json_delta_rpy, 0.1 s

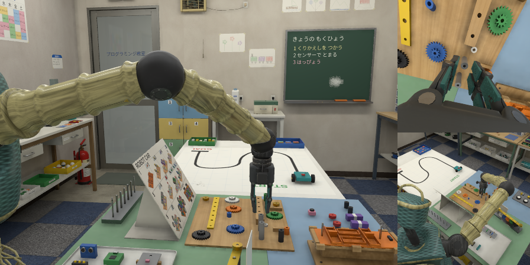R 815 -571 842, 0 0 -100, 68 -73 0, 30. Base. Camera -64 -1298 1309, 63 76 -18, 77 -64 -1

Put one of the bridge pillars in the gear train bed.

{"arm": {"position": {"x": 0.6, "y": -0.4, "z": -3.9}}}
